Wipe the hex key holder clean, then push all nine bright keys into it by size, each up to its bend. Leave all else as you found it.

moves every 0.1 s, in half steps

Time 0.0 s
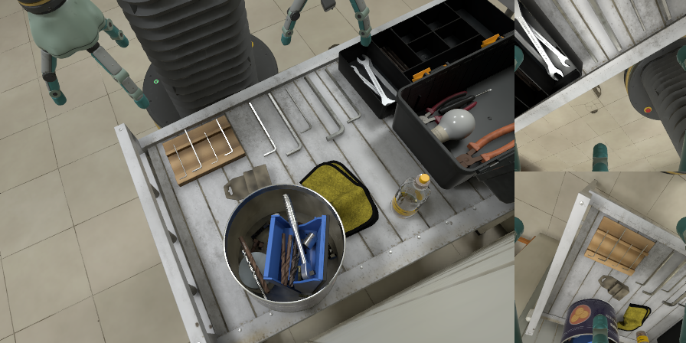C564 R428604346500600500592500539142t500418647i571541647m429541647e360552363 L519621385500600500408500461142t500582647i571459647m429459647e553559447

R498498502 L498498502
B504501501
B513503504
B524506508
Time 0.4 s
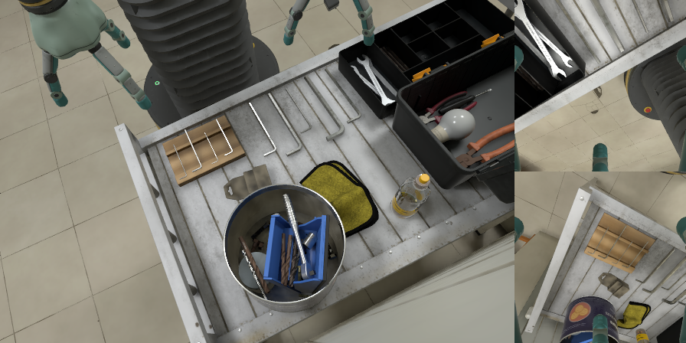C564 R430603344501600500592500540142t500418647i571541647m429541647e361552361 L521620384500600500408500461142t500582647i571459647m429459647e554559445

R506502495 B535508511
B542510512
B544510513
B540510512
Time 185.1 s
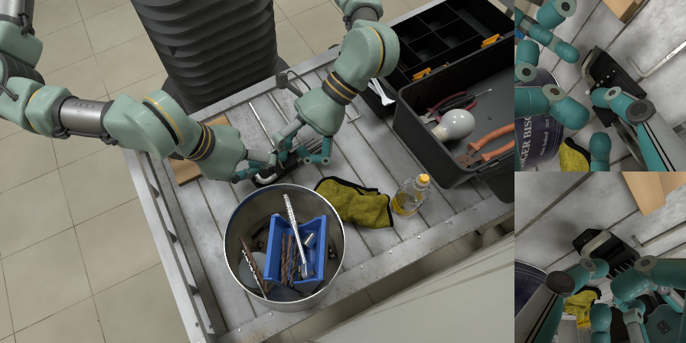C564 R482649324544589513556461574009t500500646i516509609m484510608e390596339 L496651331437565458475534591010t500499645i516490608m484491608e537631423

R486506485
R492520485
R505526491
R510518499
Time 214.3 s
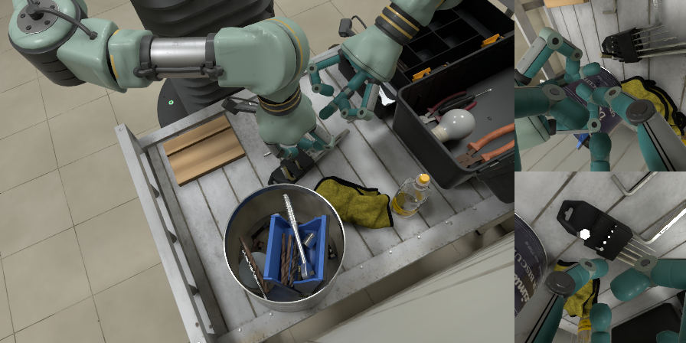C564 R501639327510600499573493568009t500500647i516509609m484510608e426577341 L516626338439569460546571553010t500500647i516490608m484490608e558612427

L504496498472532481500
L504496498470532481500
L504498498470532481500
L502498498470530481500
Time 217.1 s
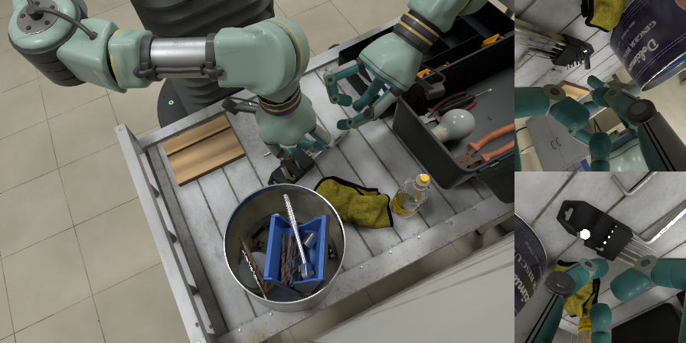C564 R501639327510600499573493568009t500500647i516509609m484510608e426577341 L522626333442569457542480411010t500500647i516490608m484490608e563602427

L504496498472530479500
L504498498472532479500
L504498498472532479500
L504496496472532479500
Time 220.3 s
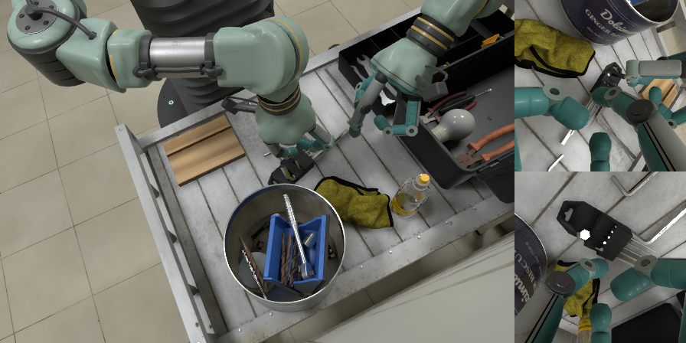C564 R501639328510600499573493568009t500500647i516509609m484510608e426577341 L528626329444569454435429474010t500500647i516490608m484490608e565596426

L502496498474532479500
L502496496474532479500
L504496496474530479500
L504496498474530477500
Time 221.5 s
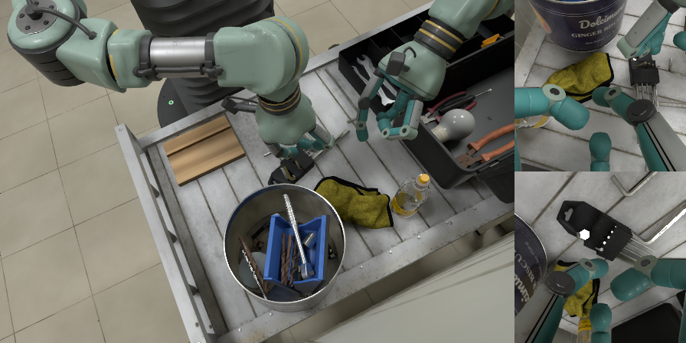C564 R501639328510600499573493568009t500500647i516509609m484510608e426577341 L530626326445569453418466546010t500500647i516490608m484490608e565593424

L502498498474532479500
L502496498474532479500
L504496498474530479500
L504496498474530477500
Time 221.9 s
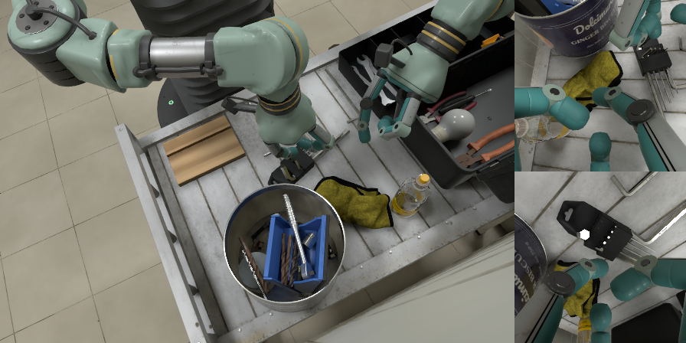C564 R501639328510600499573493568009t500500647i516509609m484510608e426577341 L531626325445569452426486565010t500500647i516490608m484490608e565592424

L504496498474530477500
L504496498474532477500
L504496498474532479500
L502498498476530478500e499486492
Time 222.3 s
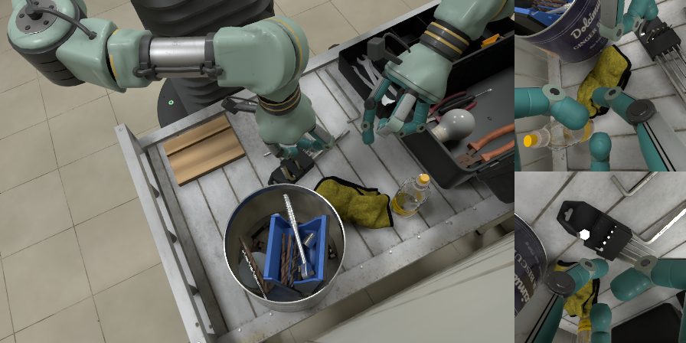C564 R501639328510600499573493568009t500500647i516509609m484510608e426577341 L532626325446569452439508579010t500500647i516490608m484490608e565592424

L500498498482520484500e504476496
hold
hold
hold
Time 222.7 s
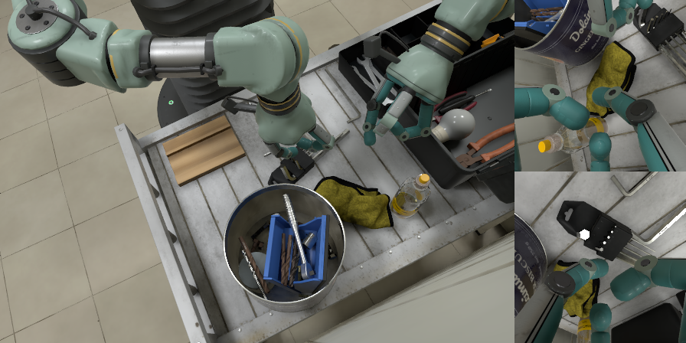C564 R501639328510600499573493568009t500500647i516509609m484510608e426577341 L533626324446569451447518583010t500500647i516490608m484490608e566589424

hold
Rt500499500 L498496502
Rt500488504i503502511m497502511
Rt500461509i517510531m482510531
Rt500439505i540523537m460523537
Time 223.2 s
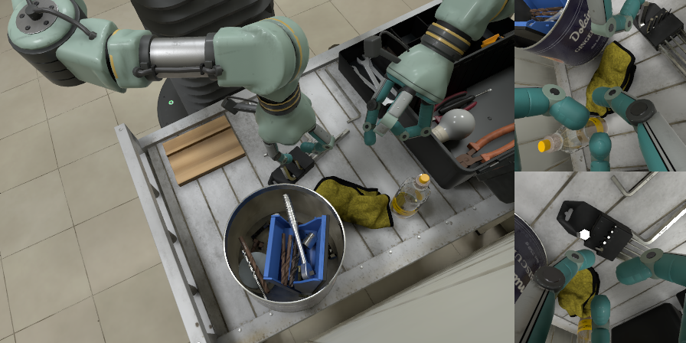C564 R501639328510600499573493568040t500475654i525514631m475515631e426577341 L533626324446569451447518583010t500500647i516490608m484490608e566589424

Rt500436496i548528525m452528525
Rt500457492i534520508m466520508
Rt500477493i519511499m481511499
hold
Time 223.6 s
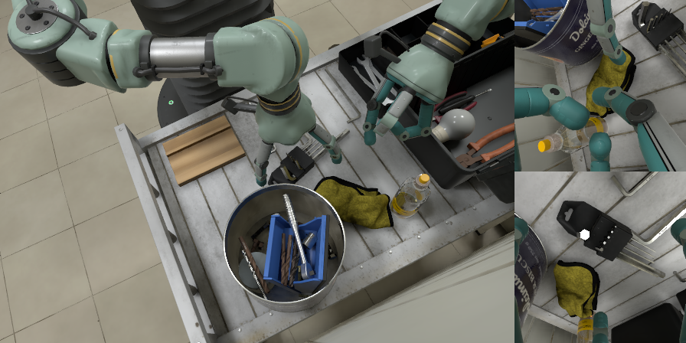C564 R501639328510600499573493568142t500420648i569540647m432540647e426577341 L533626324446569451447518583010t500500647i516490608m484490608e566589424

Rm496502499
Rt500504500i497498500m504498500 L496498502504496504500
R496500502t500513500i490494500m510494500 L496498502524470522500
R496504502m510494500 L496498502549440543500
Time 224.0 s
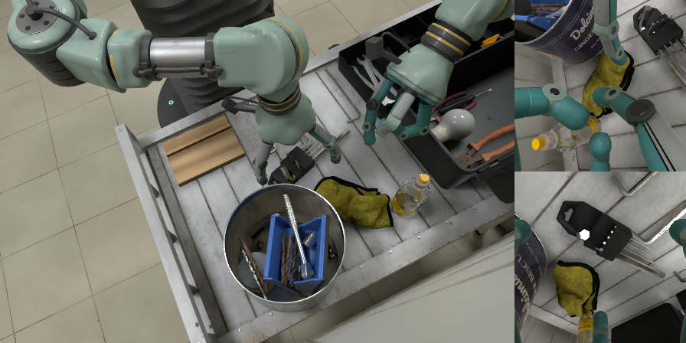C564 R501639328510600499573493568130t500427647i563536647m437537647e425577340 L533626324446569451439507579010t500500647i516490608m484490608e566589424

R496508502t500509499i491495499m509494499 L498496502564416558500
R498510502t500506499i491495499m509494499 L498496500571408563500
R498512500t500505500i491495500m510494500 L498496502573408565500
R498512500t500505500i490494500m511494500 L498498502573408565500
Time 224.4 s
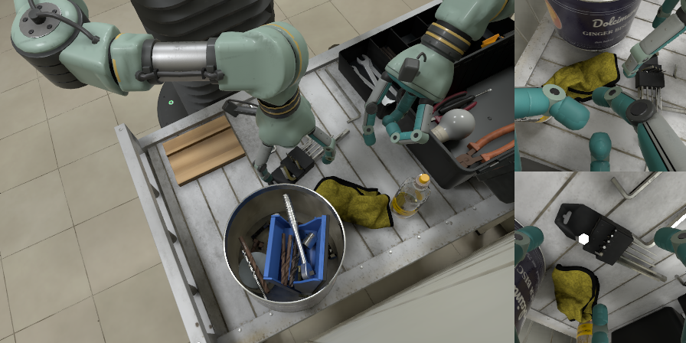C564 R501641328509600500573493568107t500436647i553530647m449529646e425579341 L533626324446569451416454528010t500500647i516490608m484490608e566589424

R496512500t500507500i489494500m511494500 L498498502573408565500e497496494
R496510502t500508500i490494500m510494500 L496498500573406565500
R496510502t500508500i496498500m505497500 L498496502573406565500
R496512502t500508500i496498500m503498500 L498496502573406565500
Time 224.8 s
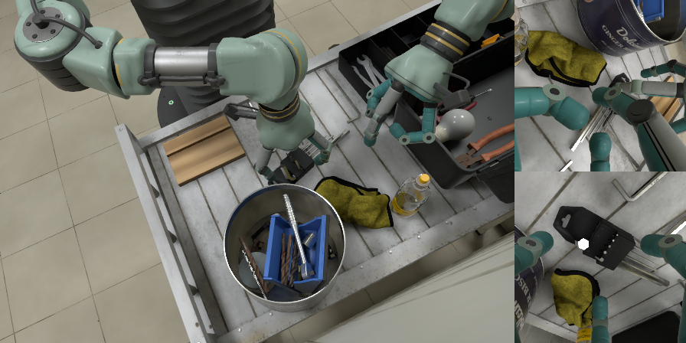C564 R500643328510600499573493568086t500445647i543525647m459524646e425580341 L533626324446569451445427458010t500500647i516490608m484490608e566588424

R496512500t500508500i497498500 L498496502573408565500
R498512500t500498500i498499500m502499500 L496496502573408567500
R498512500t500502500i492495499m507496499 L496496500573408567500
R498512502t500501500i499500500m501500500 L498496500575406565500
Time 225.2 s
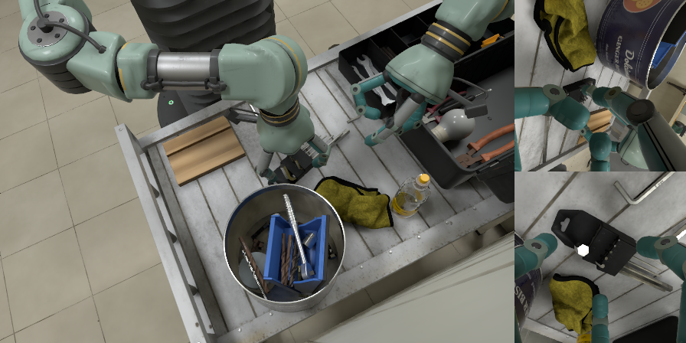C564 R500646328509600500573493568076t500449647i538522646m463521646e425582341 L533626324446568451510447416010t500500647i516490608m484490608e566589424

R496512502t500506500i496498500m504498500 L498498502575406565500
R496510500t500503500i502501500m497502501 L498498502575406565500
R496512500t500503500i502501500 L496498502573408565500
R498516500 L496496502573408565500
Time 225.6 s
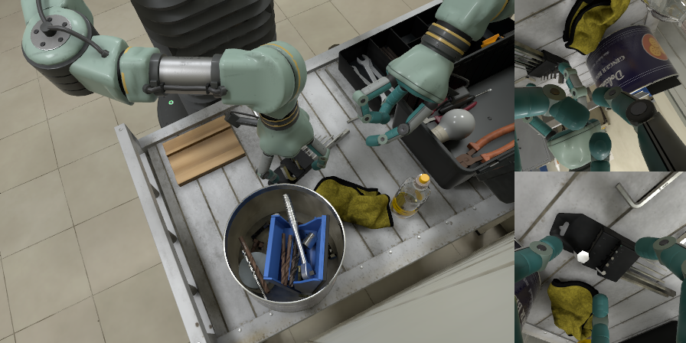C564 R500649327510600499573493568075t500453647i539522646m461523647e425583341 L533626324446569451568502427010t500500647i516490608m484490608e566589424

R498518502 L496496502573408565500
R498518502 L498496502573408565500
R498518502 L498498502573406565500
R498518502 L498498500573406565500
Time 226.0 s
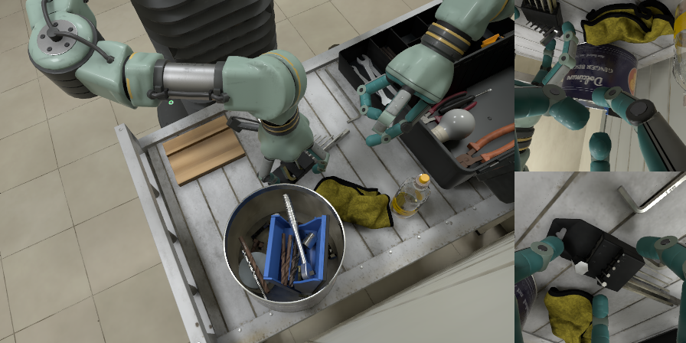C564 R500653328509600500573493568076t500454647i540523646m460523647e426586342 L533626324446569451583554485010t500500647i516490608m484490608e566589424

R498516502 L496496500573406565500
R498512502 L496496500573408565500
L496496502573408567500
R498502500 L498496502573408567500
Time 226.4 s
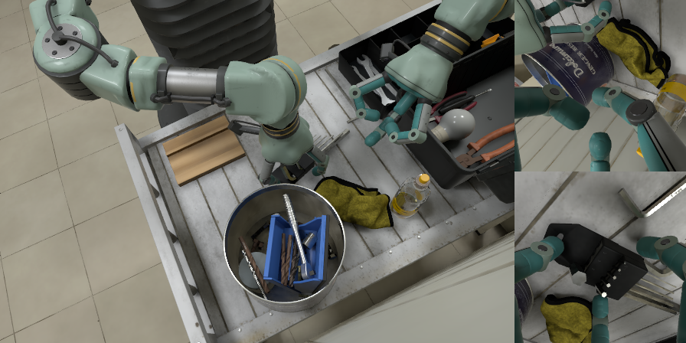C564 R500655328509600500573493568076t500454647i540523646m460523647e426588342 L533626324446568451544573553010t500500647i516490608m484490608e566590424

L498496502573408567500
L498496502571412561500
L496498502549438543500
L496498502524468522500
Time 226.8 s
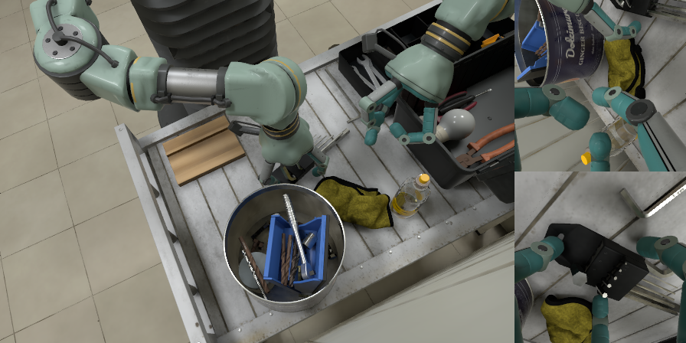C564 R500655328510600500573493568076t500454647i540523646m460523647e426588342 L533626324446569451489552585010t500500647i516490608m484490608e566590424

R498496502
Rt500504500i496498500m504498500 L498496500
Rt500512500i490494500m511494500
Rt500512500i490494500
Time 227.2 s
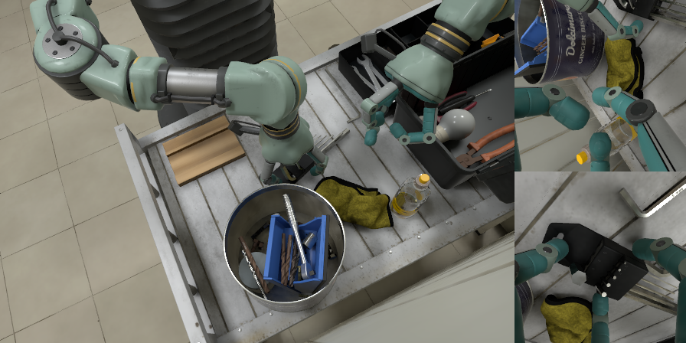C564 R500655328509600499573493568063t500461647i534520647m466520647e426588342 L533626324446568451487551585010t500500647i516490608m484490608e566590424

Rt500505500i496498500m504498500
Rt500501499i498499499m502498499
Rt500504498i494496498m506496497
Rt500506498i491495497m509495497
hold
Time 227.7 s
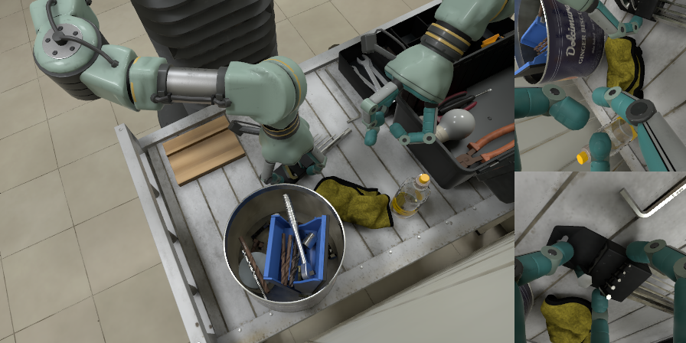C564 R500655328509600499573493568055t500464646i531518646m470517646e426588342 L533626324446568451487551585010t500500647i516490608m484490608e566590424

Rt500510498i489494497m510495498
hold
hold
hold
R490496501t500508498
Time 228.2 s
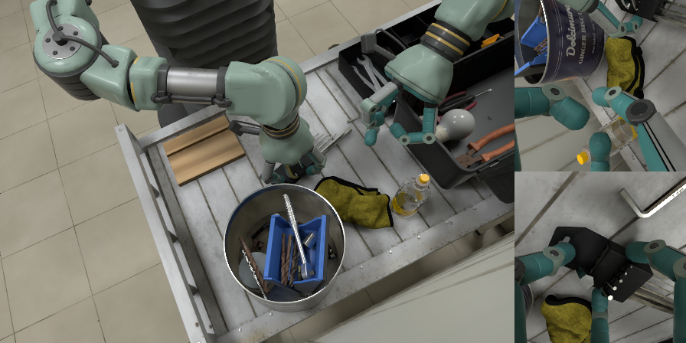C564 R500655328509600499573493568054t500465646i531517646m470517646e426588342 L533626324446568451487551585010t500500647i516490608m484490608e566590424

R484496502500504498500
R472496501500508498500
R466496501500512500500
R460496500502514500500
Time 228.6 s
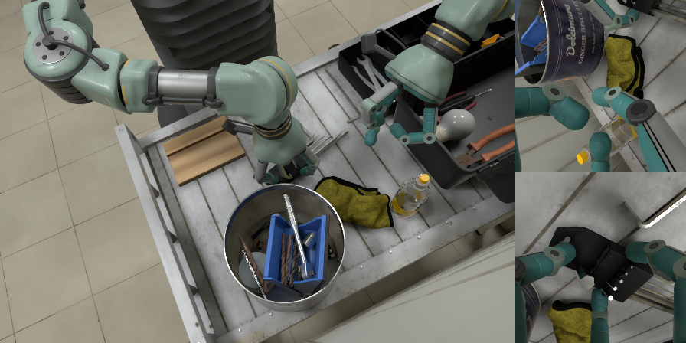C564 R497655328510599499576493565053t500465646i531517646m470516646e422588341 L533626324446568451487551585010t500500647i516490608m484490608e566590424

R460496500502514500500
R458496500500514500500
R460498500500514500500m510496497
R466498501500512500500
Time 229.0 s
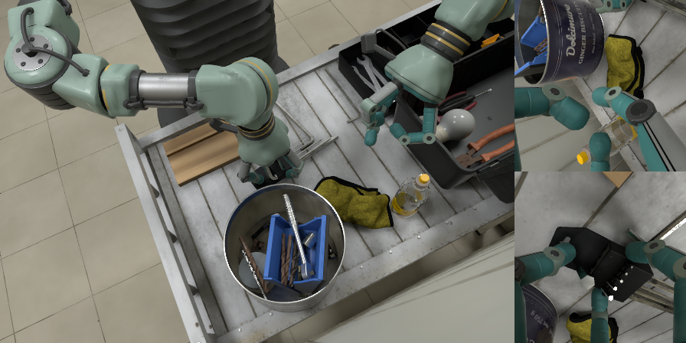C564 R490655327510600498581493558053t500466646i531517646m470516646e415588339 L533626324446568451487551585010t500500647i516490608m484490608e566590424

R474496501t500506499i492496498m508497498
R484496502500504500500t500502500i497499500m503499500
Rt500497500i501501500m499501500
Rt500493501i502503500m498502500
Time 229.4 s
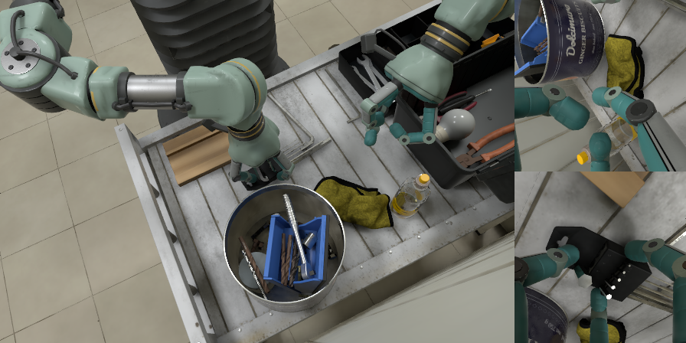C564 R487655327510600498583493555052t500468646i532516646m469516647e411589338 L533626324446568451487551585010t500500647i516490608m484490608e566590424

Rt500493501i503503500m497503500
Rt500494500i503503500m497503500
Rt500492500i507505500m493505500
Ri507505500
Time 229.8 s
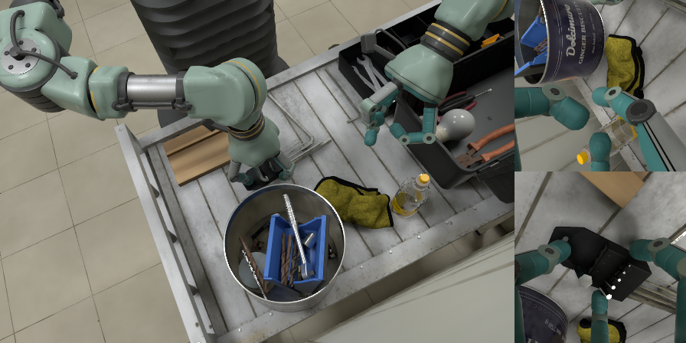C564 R487655327510600498583493555065t500459646i535520646m465519647e411589338 L533626324446568451487551585010t500500647i516490608m484490608e566590424

Ri504503500
Rt500498500
R498496500
R498488500
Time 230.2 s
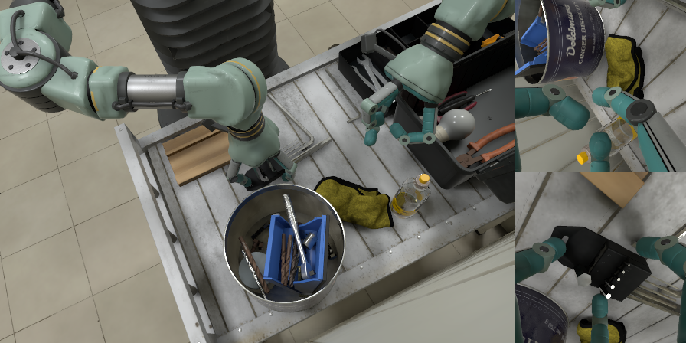C564 R487655327510600498583493555074t500456646i539523646m461522647e411589339 L533626324446568451487551585010t500500647i516490608m484490608e566590424

R498476502
R498458502
R498444504500498500500
R501442506500492500500
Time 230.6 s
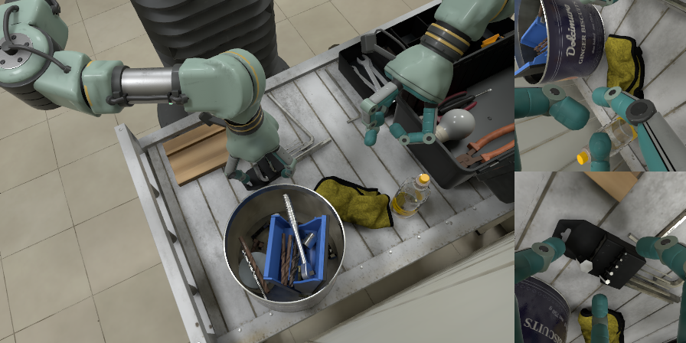C564 R487649327510600498583493555074t500455646i539523646m461522647e411585338 L533626324446568451487551585010t500500647i516490608m484490608e566590424

R503452510500482502500
R505466514500472504500
R508478517498462504500
R508484519498458504500
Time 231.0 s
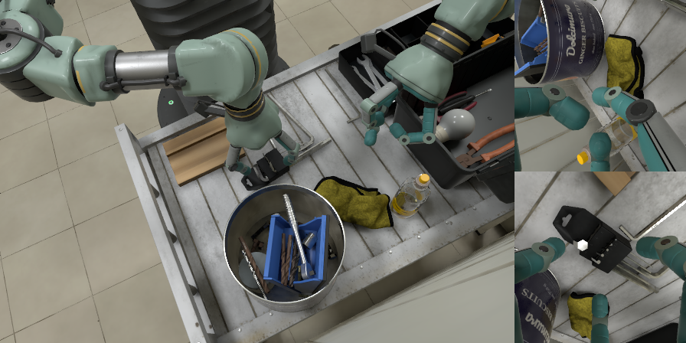C564 R488643329508600499574495567074t500455646i539523646m461522647e413580337 L533626324446568451487551585010t500500647i516490608m484490608e566590424

R508486521498456504500
R508486521498456504500
R508486521498458504500
R508486521500458504500
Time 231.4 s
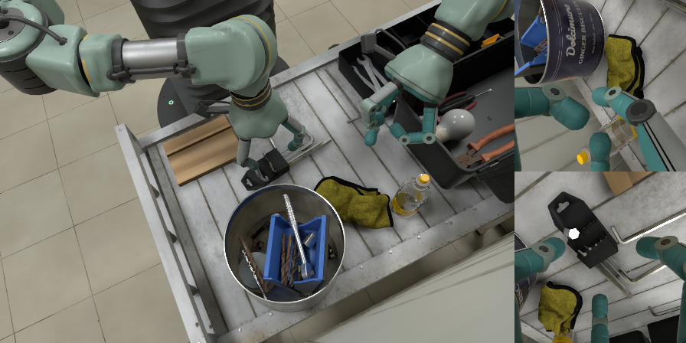C564 R489641333506600500554497584074t500455646i539523646m461522647e416576338 L533626324446568451487551585010t500500647i516490608m484490608e566590424

R508486521498458504500
R508488521499456506500
R506488521498456504500
R508486519498458504500
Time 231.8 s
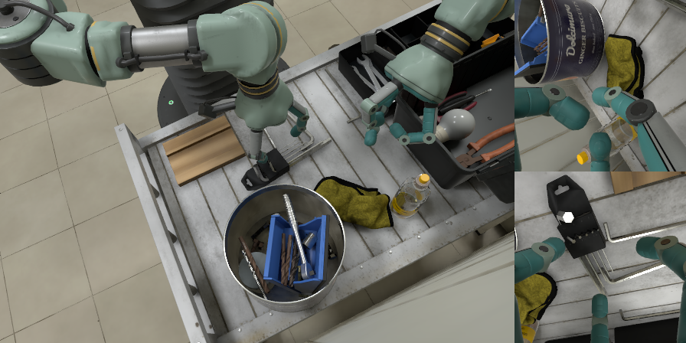C564 R491639336503600500530499595074t500455646i539523646m461522647e419573338 L533626324446568451487551585010t500500647i516490608m484490608e566590424

R506486519500460504500
R506488518500468504500
R503492512500476502500
hold
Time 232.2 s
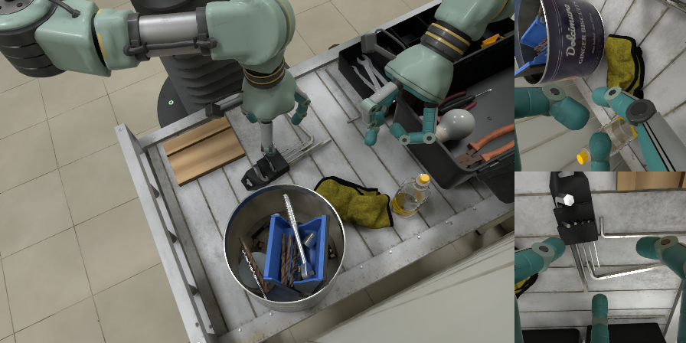C564 R492637339500600500510499600074t500455646i539523646m461522647e422570339 L533626324446568451487551585010t500500647i516490608m484490608e566590424

R498496504500494500500
R498496502
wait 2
Rm500501500
Rt500494502i504503502m495503502
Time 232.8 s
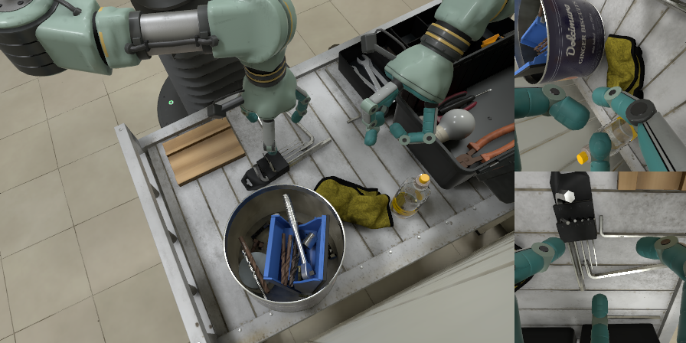C564 R492637339500600501507499600074t500455646i539523646m461522647e422570339 L533626324446568451487551585010t500500647i516490608m484490608e566590424

Rt500486503i515509503m485509503
Rt500470501i523513502m476514501
Rt500472499i525514499m474515498
Rt500478497i518510497m482511497
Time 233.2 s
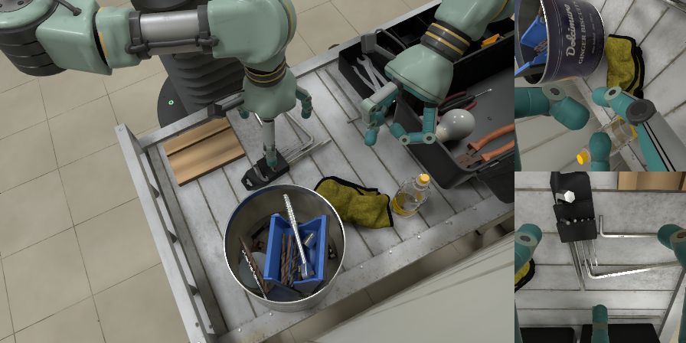C564 R492637339500600501507499600127t500428649i561535649m438535649e422570339 L533626324446568451487551585010t500500647i516490608m484490608e566590424

Rt500491498
Rt500496499
hold
hold
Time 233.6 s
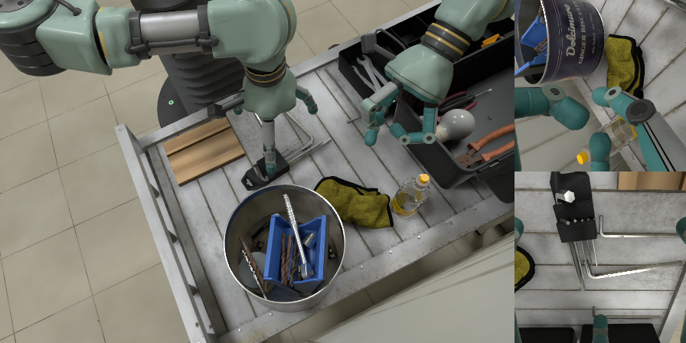C564 R492637339500600501507499600142t500418647i570541646m430541647e422570339 L533626324446568451487551585010t500500647i516490608m484490608e566590424

R500500504500494500500t500506500i496498500m503498500 L502496504
R503502508500486500500t500513500i489494500m510494500 L509492507
R507506513500474500500t500512500m510494500 L521488510
R510508517498464500500t500509500i490494500m509495500 L529484513
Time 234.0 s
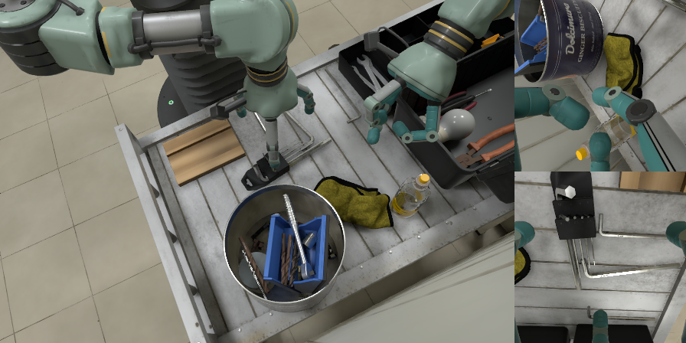C564 R493638340500600501500499600126t500429647i561535647m438536647e423570339 L534625325446568451487551585010t500500647i516490608m484490608e566590425

R512510519498458500500t500506500i490494500m509495500 L536482514
R512510521500456500500t500505500i490494500m509494500 L536482514
R512510521500454500500t500505500i490494500m509494500 L529484511
R512510521500454500500t500506500i490494500m509495500 L519488508
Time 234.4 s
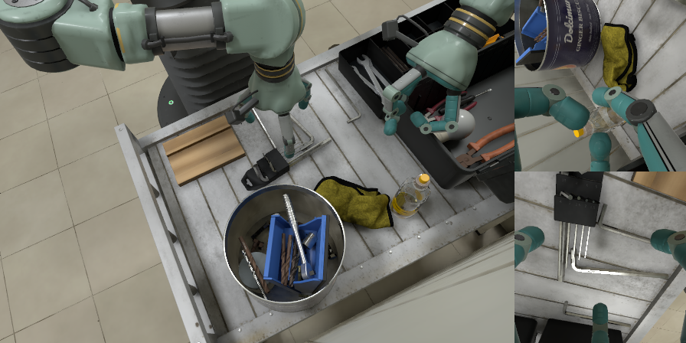C564 R496640343499600500473500596104t500437647i550529647m449529647e426570340 L541623327446568451487551585010t500500647i516490608m484490608e568588427

R514512521500454498500t500507500i490494500m509495500 L509492505
R514512521500454498500t500508500i490494498m510495500
R512514521500454500500t500509500i490494494m510494497
R514514521500454500500t500509500i490494490m510494493
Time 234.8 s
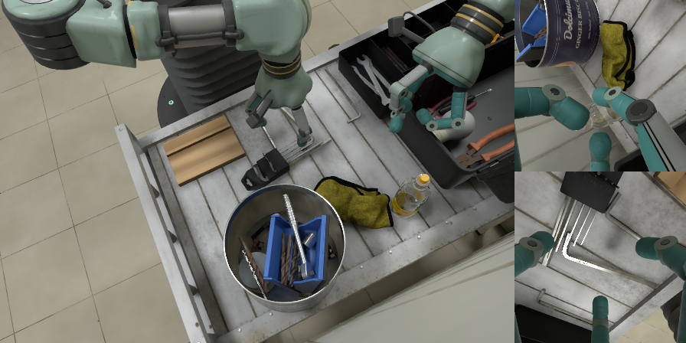C564 R498643347500600500447500585079t500446647i537521644m460523646e429570342 L542622327446568451487551585010t500500647i516490608m484490608e568587427

R514516523500456500500t500508500i489494488m510494489
R514516523500456500500t500511495i490495492m510494489
R514516523500454500500t500512491i491495496m510494492
R514516523500454500500t500511488i492495498m509495496
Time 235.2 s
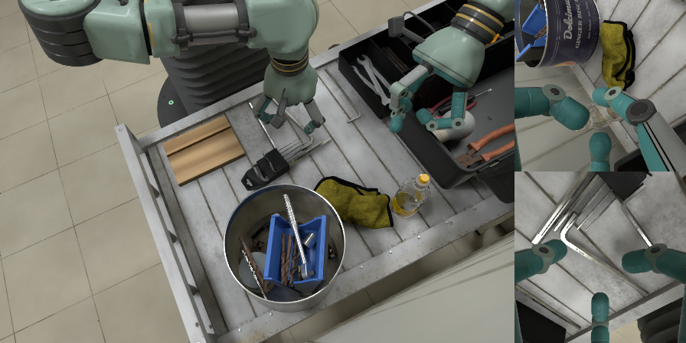C564 R501646351500600500426500567050t500460642i524514633m473515634e433571343 L542622327446568451487551585010t500500647i516490608m484490608e568587427

R514518523500454498500t500512490i495497499m508495498
R514516521500458498500t500509495i496498500m505497500
R510512519500466500500t500507498m504498500
R507508513500474500500t500505499i498499500
